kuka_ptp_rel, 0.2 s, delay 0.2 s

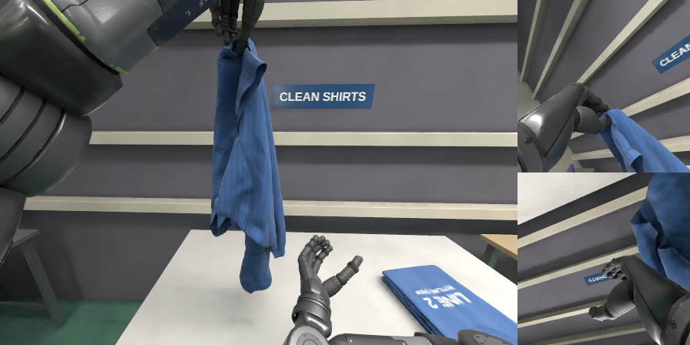R joints 64 27 -83 126 -35 -116 -45, 460 -166 412, 51 -75 42, 86 39 -33, 73, tips 15 3 125, 21 91 125, 4 91 125, -12 92 122, -27 93 108. L joints 139 3 -75 56 -141 94 -127, 521 62 861, 72 26 -64, -60 -22 -77, 1, tips 14 -37 125, 22 -53 127, 2 -53 128, -12 -47 122, -28 -49 109. Torso joints 385. Base. Head 3 17. Camera 86 3 723, 95 5 -30, 5 -100 0

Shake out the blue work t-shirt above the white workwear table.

R: PTP_REL {A1 -5.41, A2 -6.81, A3 1.04, A4 -3.91, A5 -7.95, A6 3.25, A7 -7.40}
L: PTP_REL {A1 -0.07, A2 0.11, A3 -0.01, A4 0.25, A5 -0.01, A6 0.09, A7 0.11}
L: GRIP(0.0)
